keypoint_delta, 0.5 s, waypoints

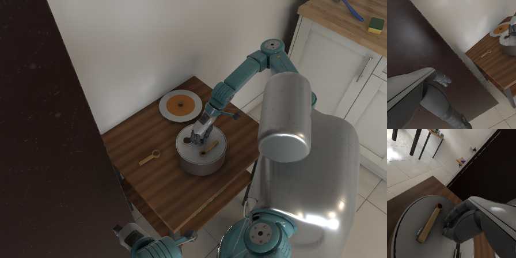R 35 1012 720, -1 100 -1, -80 -1 -60, 9, tips 16 34 124, 24 57 125, 7 59 125. L -129 778 229, 0 100 0, 75 0 -66, 96, tips 15 12 123, 21 -106 124, 4 -106 125. Base. Camera 1116, 0 79 61, 100 0 0

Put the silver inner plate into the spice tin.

R500524500493500494508501505t501515494i498493497m499491496 L500500500500500500500500500 B500500500
